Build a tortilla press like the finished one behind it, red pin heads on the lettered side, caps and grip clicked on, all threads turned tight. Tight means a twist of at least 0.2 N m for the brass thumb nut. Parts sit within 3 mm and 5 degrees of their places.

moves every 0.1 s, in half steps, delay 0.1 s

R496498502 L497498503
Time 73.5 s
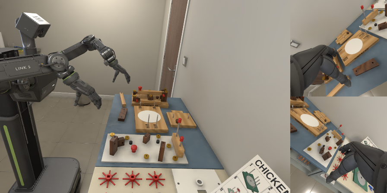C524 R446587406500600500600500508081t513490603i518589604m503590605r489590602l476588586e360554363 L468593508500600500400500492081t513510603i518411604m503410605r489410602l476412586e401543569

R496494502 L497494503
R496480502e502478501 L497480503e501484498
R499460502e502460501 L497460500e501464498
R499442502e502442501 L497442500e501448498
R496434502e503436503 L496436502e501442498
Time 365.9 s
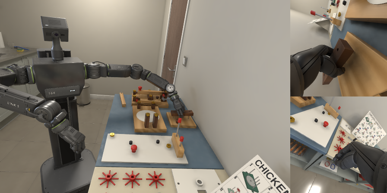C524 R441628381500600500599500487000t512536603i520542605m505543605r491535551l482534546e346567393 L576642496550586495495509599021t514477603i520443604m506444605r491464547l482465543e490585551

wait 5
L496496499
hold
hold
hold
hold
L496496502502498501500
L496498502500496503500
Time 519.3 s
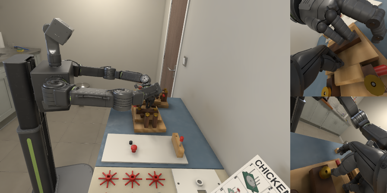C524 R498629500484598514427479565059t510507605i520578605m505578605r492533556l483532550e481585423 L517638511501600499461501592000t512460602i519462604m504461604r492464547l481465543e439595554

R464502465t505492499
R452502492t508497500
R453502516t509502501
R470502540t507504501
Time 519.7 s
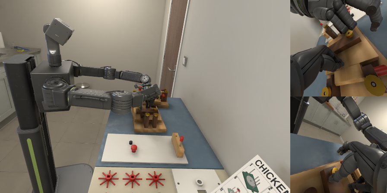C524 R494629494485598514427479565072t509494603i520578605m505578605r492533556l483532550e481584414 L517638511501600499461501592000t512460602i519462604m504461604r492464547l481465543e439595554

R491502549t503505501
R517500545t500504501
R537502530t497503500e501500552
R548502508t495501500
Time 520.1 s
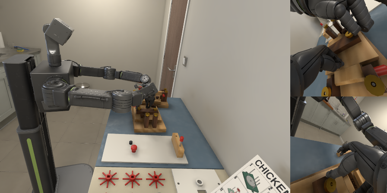C524 R491629501484598514427479565066t519500605i520578605m505578605r492533556l483532550e481585419 L517638511501600499461501592000t512460602i519462604m504461604r492464547l481465543e439595554

R547502484t494498499
R532502464t493494499
R516502451t496491499
R508502455t500490499
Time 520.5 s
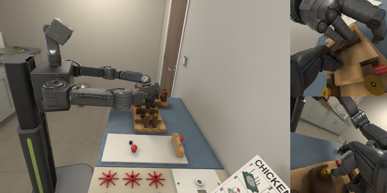C524 R498629500484598514427479565059t510507605i520578605m505578605r492533556l483532550e481585423 L517638511501600499461501592000t512460602i519462604m504461604r492464547l481465543e439595554

R510502469t505491500
Rt507495500
Rt503501501
Rt502503501
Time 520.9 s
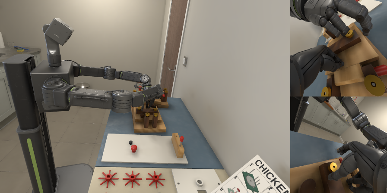C524 R499630494484598514427479565070t511496604i520578605m505578605r492533556l483532550e481585418 L517638511501600499461501592000t512460602i519462604m504461604r492464547l481465543e439595554

Rt501504501
Rt500502500
hold
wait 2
R478500498
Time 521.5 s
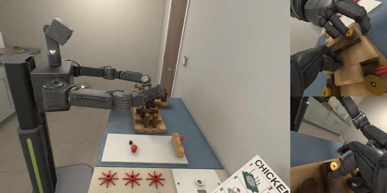C524 R500630494484598514427479565066t513500605i520578605m505578605r492533556l483532550e481585418 L517638511501600499461501592000t512460602i519462604m504461604r492464547l481465543e439595554

R457500496
R445500507e500490472
R449502521
R470502540t500504501
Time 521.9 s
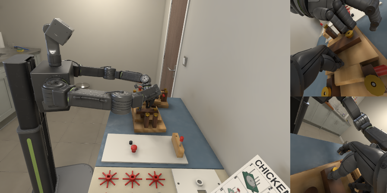C524 R494629494484598514427479565069t513497604i520578605m505578605r492533556l483532550e481585414 L517638511501600499461501592000t512460602i519462604m504461604r492464547l481465543e439595554

R492502551
R519502546t499503500
R539502532t497501500
R546502507
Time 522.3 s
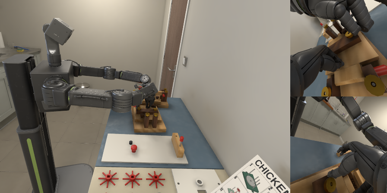C524 R491630501484598514427479565065t514501605i520578605m505578605r492533556l483532550e481584419 L517638511501600499461501592000t512460602i519462604m504461604r492464547l481465543e439595554

R545502483t499498500
R530502463t500496499
R511502452e502492460
R485500455t503492499
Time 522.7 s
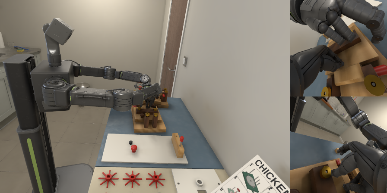C524 R498630500484598514427479565061t510505605i520578605m505578605r492533556l483532550e481586422 L517638511501600499461501592000t512460602i519462604m504461604r492464547l481465543e439595554

R463500467t507494500
R452500492t509498500
R453500516t509502501
R471500538t505505501
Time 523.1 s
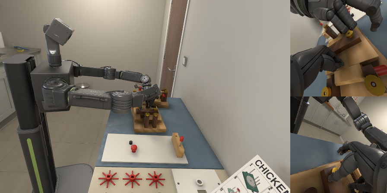C524 R494630494484598514427479565072t512494604i520578605m505578605r492533556l483532550e481584414 L517638511501600499461501592000t512460602i519462604m504461604r492464547l481465543e439595554

R494502549t500504501
R517502545t497503500
R536502532t495502500
R546502507t495500500
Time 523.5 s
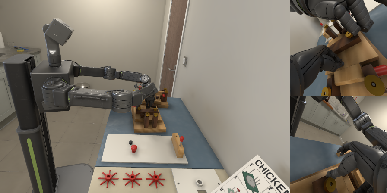C524 R491630501484598514427479565066t517500605i520578605m505578605r492533556l483532550e481585419 L517638511501600499461501592000t512460602i519462604m504461604r492464547l481465543e439595554

R547502484t494497500e498498512
R530502463t495495499
R512502450t498492499
R484502453t501492499
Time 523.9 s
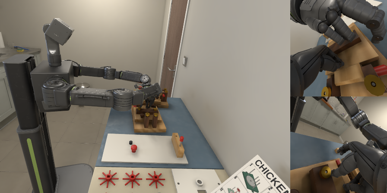C524 R498630500484598514427479565061t509505605i520578605m505578605r492533556l483532550e481585422 L517638511501600499461501592000t512460602i519462604m504461604r492464547l481465543e439595554

R465500467t505493500
R454500493t508498500
R455500517t509502501
R470502540t507506501e504494521
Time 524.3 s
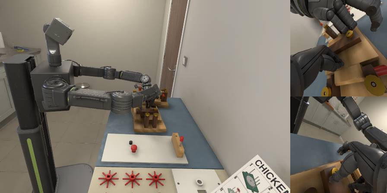C524 R494630494485598514427479565073t508493603i520578605m505578605r492533556l483532550e481585414 L517638511501600499461501592000t512460602i519462604m504461604r492464547l481465543e439595554

R489502551t503506501
R517502545t501505501
R537500530t498504501
R547500505t496502500
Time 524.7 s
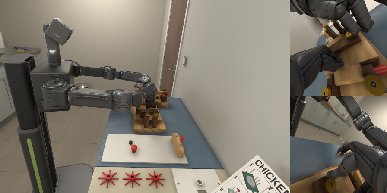C524 R491630501484598514427479565066t518500604i520578605m505578605r492533556l483532550e481584419 L517638511501600499461501592000t512460602i519462604m504461604r492464547l481465543e439595554

R547502484t495498500
R530502463t496495499
R511502452t498492499
R485502455t501489499
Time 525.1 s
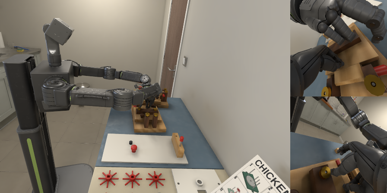C524 R498629500484598514427479565058t511508605i520578605m505578605r492533556l483532550e481585423 L517638511501600499461501592000t512460602i519462604m504461604r492464547l481465543e439595554

R465498464t506489499e499490445
R459484474t512491500e497482453 L499526504e500508497
R463470485t517498502 Le501512496
R474470494t514504502
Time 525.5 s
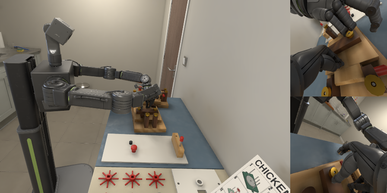C524 R495629494485598514427479565073t502493602i520578605m505578605r492533556l483532550e481584414 L517638511500600499461501592000t512460602i519462604m504461604r492464547l481465543e439595554

Rt505505501
Rt499504501
Rt497503501
Rt497502500
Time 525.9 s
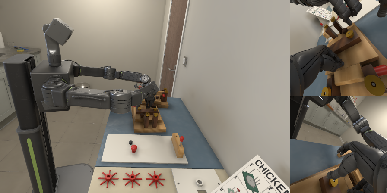C524 R492625493484598514427479565068t515498604i520578605m505578605r492533556l483532550e480582412 L517638511501600499461501592000t512460602i519462604m504461604r492464547l481465543e439595554

hold
R501490498 L499514504t502492497i499502499m501503498
R505472494500504500500 L499494504t501507501i501489502m501491501r500501502l500500502
R516458471497514500500 L492470509502494501500t501525503i503473503m500476502r500502506l501503504
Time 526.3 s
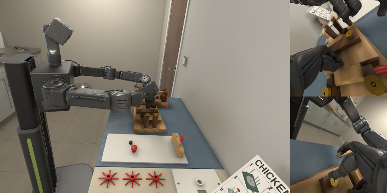C524 R492624493484598514427479565066t513500604i520578605m505578605r492533556l483532550e480582411 L517638511500600500461501592000t512459602i519461604m504460604r492464547l481465543e439595554

R531458437494530498500e486468432 L480444518500484500500t501531502i501471501m501475501r500502507l501501504
R543460400491546498500 L458430535500468500500i500477498m501478500
R551464374491558498500 L432434555500452500500i499489498m501489500r500499503l500500501
R559464362490564500500 L412450573500438500500r500500501l500500501e404466620
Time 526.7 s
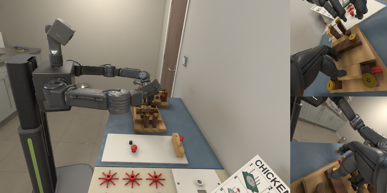C524 R498618482487598513440482578066t513500604i520578605m505578605r492533556l483532550e478577402 L514630515500600500451500587043t513488605i520433606m505433605r492467554l482466547e436592560

R566468360488566498500 L403470584500428500500r500500501l500500501e392464616
R567468361488568498500 L399486588499424502500l500500501
R567468361488568498500e443484409 L398494590499422502500l500501502
R567468358488568498500e445488422 L398498590499422502500
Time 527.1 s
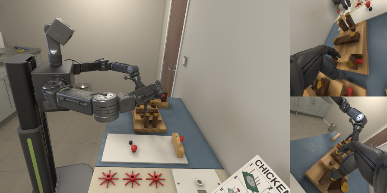C524 R508612459493599512473487595066t513500604i520578605m505578605r492533556l483532550e470574382 L499625528500600501421500561048t513491604i520430605m505430605r492466555l482467548e420586580

R567466358488566498500e448488434 L398500590499422502500
R567466358487566497500e452490445 L399506588499422502500
R567468361487566497500 L402516588499424502500
R562470370488562498500 L409532583499428502500
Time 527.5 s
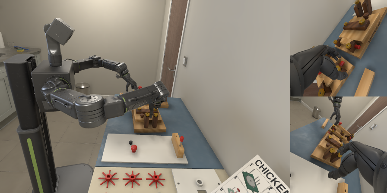C524 R519607436497600508511493599066t513500604i520578605m505578605r492533556l483532550e460573370 L482626543500600500402500522048t513491604i520430605m505430605r492466556l482467550e400584592

R558472382488558498500 L418548575500434503500
R548476400491548498500 L431562562500444503500
R540480416491540498500 L447568549502458501500
R529484439494530498500 L462564534502472501500
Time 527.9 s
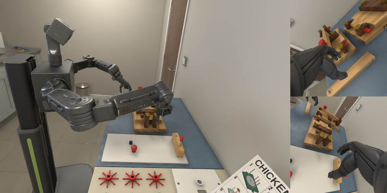C524 R528603416499600503541497591066t513500604i520578605m505578605r492533556l483532550e455572364 L470633555500600499401499486048t513491604i520430605m505430605r492466556l482467550e386586596

R521488458494522498500 L476550519502484501500
R512492476 L488534508
R504496488 L495518503
hold
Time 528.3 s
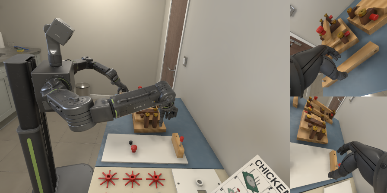C524 R532601409500600501552500585066t513500604i520578605m505578605r492533556l483532550e454572364 L466641558499600499403499476048t513491604i520430605m505430605r492466556l482467550e381589597

R498498499
R497498500500500500500
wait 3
R496498499
L500500500
hold
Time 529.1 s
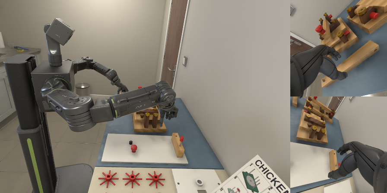C524 R532601409500600500552500585066t513500604i520578605m505578605r492533556l483532550e454572364 L466642558499600500403499476048t513491604i520430605m505430605r492466556l482467550e381589597

R496498499
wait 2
L496514499t500495500i500505500m500505500
L495530496500500497500
L495538496t500495500i500505500m500505500
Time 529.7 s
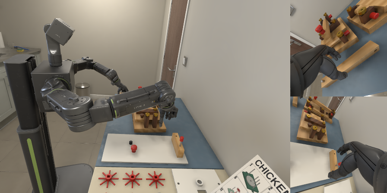C524 R532601408500600500552500585066t513500604i520578605m505578605r492533556l483532550e454572363 L466642558499600500403499476046t513490604i520431605m505431605r492466556l482467550e382590597

L497532497t500496500i500505500m500505500
L497520500t500496500i500505500m500505500
L497510500t500496500i500506500m500505500
Lt500496500i500506500m500506500
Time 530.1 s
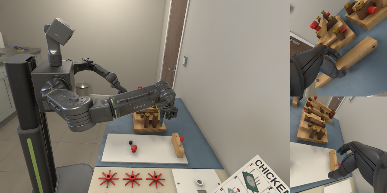C524 R532601408500600500552500585066t513500604i520578605m505578605r492533556l483532550e454572363 L466648558500600499403500476033t513484604i520438605m505438605r492466556l482467550e382592597

Lt500496500i500506500m500506500
Lt500496500i500506500m500506500
Lt500496499i500502499m500502499
Lt501486497i499505498m500505497r500500498l501499499
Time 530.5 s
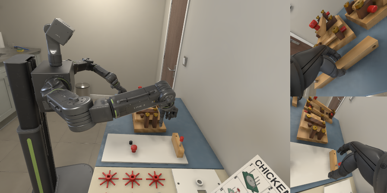C524 R532601408500600500552500585066t513500604i520578605m505578605r492533556l483532550e454572363 L466648558500600499403500476025t513482605i520444606m505444606r492466556l482467550e382592597

Lt502477494i498509497m500509496l501500498
Lt502476492i498511496m499511495r500500497l501500498
Lt502476492i499513496m499512495l500500498
Li499513496r500500498l500500498
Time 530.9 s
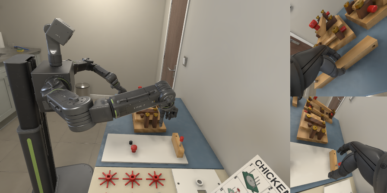C524 R532601408500600500552500585066t513500604i520578605m505578605r492533556l483532550e454572363 L466648558500600499403500476023t513479604i519444605m505444605r492466553l483467548e382592597

Lr500500498l500500498
Lr500500498
Lr500500498l500499498
hold
Lr500500498l500499498
L498486499
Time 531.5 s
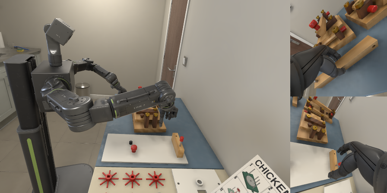C524 R532601408500600500552500585066t513500604i520578605m505578605r492533556l483532550e454572363 L466648558500600499403500476022t513479604i520444605m505444605r492467550l482466545e382592597

L500466497
L506436489501500498500r499499499l500499499e509476502
R497498500 L515408479e528466497
L528386463503502497500
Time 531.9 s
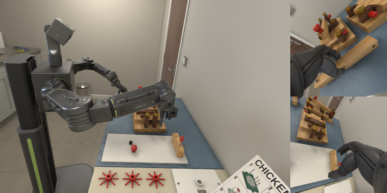C524 R532601409500600500552500585066t513500604i520578605m505578605r492533556l483532550e454572363 L467642557501600500403500476022t513479604i520444605m505444605r492466548l482465543e382591597

L536376452501502496500
L544376440501504496500r500499499e571440483
L553386429499504494500e585420472
L561408416501504493500e595404459
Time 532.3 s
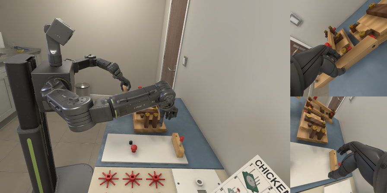C524 R532601409500600500552500585066t513500604i520578605m505578605r492533556l483532550e454572363 L473623549503600500403503478022t513479604i520444605m505444605r491465547l482465543e390584595

L571436403501504493500e607406442
L579462394502504491500e609410429
L584480391502504491500e611430418
L587492388500504490500e609458414
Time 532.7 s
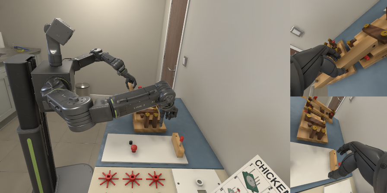C524 R532601408500600500552500585066t513500604i520578605m505578605r492533556l483532550e454572363 L485613533506600501402506480022t513479604i520444605m505444605r491465547l482465543e406568587

L585498386500504490500e607486410
L587500385500506490500e601498405
L587500385500506490500e594506401
L585500386500506490500e586508395
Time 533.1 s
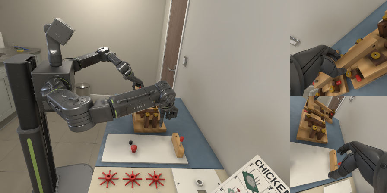C524 R532601408500600500552500585066t513500604i520578605m505578605r492533556l483532550e453572363 L500612514511599502402511482022t513479604i520444605m505444605r491465547l482465543e424563572

L583500389500504490500e577514393
L573508402500504490500e564516400
L559522422
L539534446499502494500
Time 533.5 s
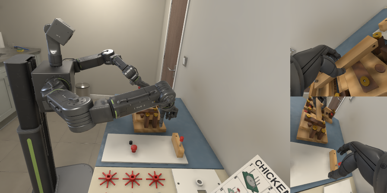C524 R532601408500600500552500585066t513500604i520578605m505578605r492533556l483532550e453572363 L513613496515599502402515485022t513479604i520444605m505444605r491465547l482465543e437564555

L520536472
L506528489498502496500
hold
hold
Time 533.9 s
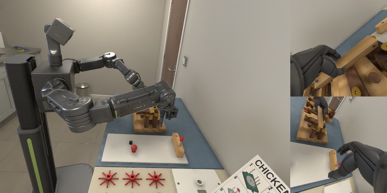C524 R532601408500600500552500585066t513500604i520578605m505578605r492533556l483532550e453572363 L517618491517599502403517485022t513479604i520444605m505444605r491465547l482465543e441567548

hold
hold
hold
hold
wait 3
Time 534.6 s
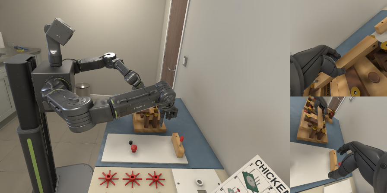C524 R532601408500600500552500585066t513500604i520578605m505578605r492533556l483532550e453572363 L517619491518598502403518486022t513479604i520444605m505444605r491465547l482465543e441568548

L496498502
L495498503
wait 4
L499504502502500501500
L499512502500500503500
